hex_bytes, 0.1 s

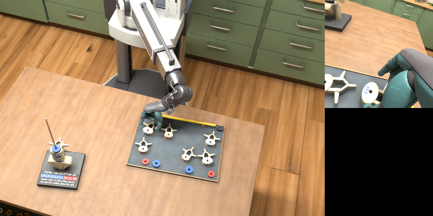R -19 1550 1057, -16 92 -36, -92 0 39, 36, tips 16 10 122, 16 85 123, 7 36 87, -8 31 78, -18 32 70. Base. Camera 1615, 2 80 60, 100 -3 0

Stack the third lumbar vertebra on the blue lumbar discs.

7F2806853800800800B27800800800800800800800800800800800800800800800800800800
